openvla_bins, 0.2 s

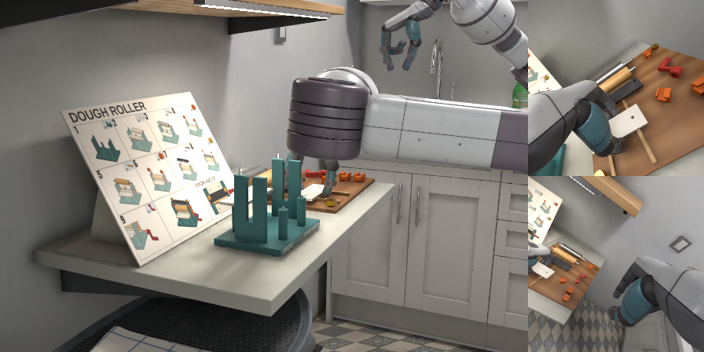R 368 -308 1547, 0 97 23, -90 -10 43, 9, tips 21 37 153, 23 79 155, 9 55 93. L 118 29 1385, 0 97 22, 89 10 -44, 49, tips 21 -21 153, 29 -91 154, 6 -91 154. Base. Camera 1249, 0 -97 -23

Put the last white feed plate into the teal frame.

128 128 128 128 128 128 20 128 128 128 128 128 128 128 128 128 128 128 128 128 128 128 71 129 114 126 128 133 127 128 129 127 128 128 128
